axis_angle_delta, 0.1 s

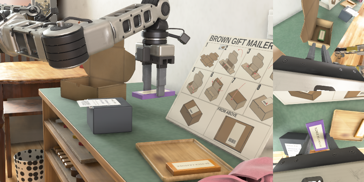R 317 -507 130, 0 -1 -100, -17 -99 1, 49. L 464 148 177, 15 -77 -62, -99 -14 -7, 20. Base. Camera -436 -1244 340, 67 71 -20, 73 -68 1

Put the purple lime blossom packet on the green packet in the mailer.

right position: 2.7 6.7 0.2; rotation: 0.05 0.00 1.00 15.5; gripper: 4.6
left position: 0.0 0.0 0.0
base: 0.0 0.0 0.0
